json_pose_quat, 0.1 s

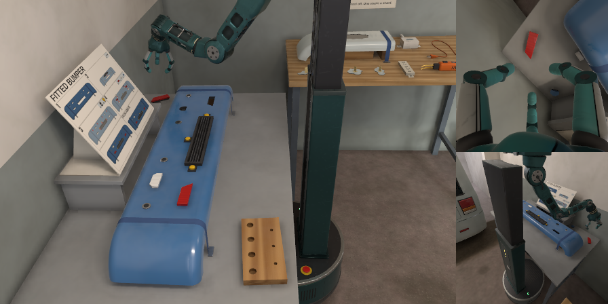R 570 -285 185, 23 -13 -97, -27 95 -19, 68, tips 0 -43 152, 36 21 152, -36 21 152. Base. Camera 72 1341 845, 11 -82 -56, -99 -9 -6
{"arm": {"position": [0.570, -0.285, 0.185], "rotation": [0.104, -0.144, 0.981, -0.081], "gripper": 0.068, "thumb": [0.000, -0.043, 0.152], "index": [0.036, 0.021, 0.152], "middle": [-0.036, 0.021, 0.152]}, "base": [0.000, 0.000, 0.000]}

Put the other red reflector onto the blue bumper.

{"arm": {"position": [0.581, -0.308, 0.180], "rotation": [0.048, -0.212, 0.975, -0.038], "gripper": 0.069, "index": [0.037, 0.021, 0.152], "middle": [-0.037, 0.021, 0.152]}}
